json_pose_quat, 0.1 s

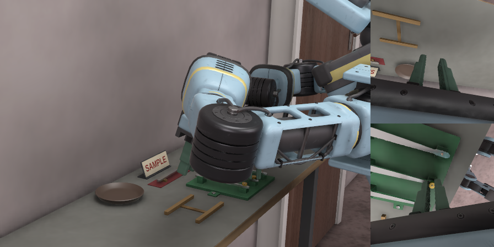R 395 0 39, 0 0 -100, -87 -49 0, 11. L 418 298 141, 29 4 -96, 0 100 4, 24. Base. Camera -168 1343 570, 48 -84 -27, -87 -50 3
{"right": {"position": [0.395, 0.000, 0.039], "rotation": [0.001, 0.863, -0.506, 0.002], "gripper": 0.011}, "left": {"position": [0.418, 0.298, 0.141], "rotation": [0.146, 0.003, 0.989, 0.020], "gripper": 0.024}, "base": [0.000, 0.000, 0.000]}

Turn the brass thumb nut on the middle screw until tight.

{"right": {"position": [0.395, 0.000, 0.038], "rotation": [0.003, 0.864, -0.504, 0.002], "gripper": 0.000}}
